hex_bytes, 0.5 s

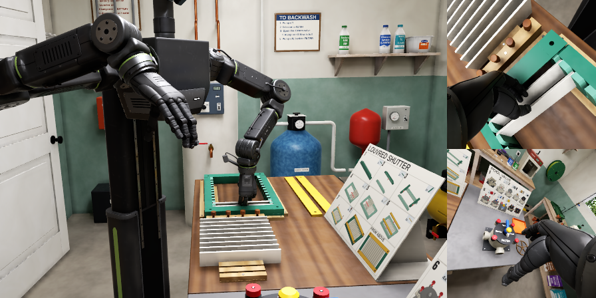R -96 126 669, 0 100 0, 86 0 -50, 81, tips 13 -10 103, 18 89 104, 3 90 105, -11 90 102, -24 88 86. L 59 487 1353, -5 77 64, -1 -64 77, 13, tips 13 -26 104, 20 -53 105, 5 -50 103, -8 -34 51, -18 -33 48. Base. Camera 539, 0 21 98, 100 2 0

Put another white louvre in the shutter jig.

8008008008008008000008008008008008008008008008008008008008008008008238326028A97F17F7C678008008008007FF7FE8057F180E80080381E800800800800800800
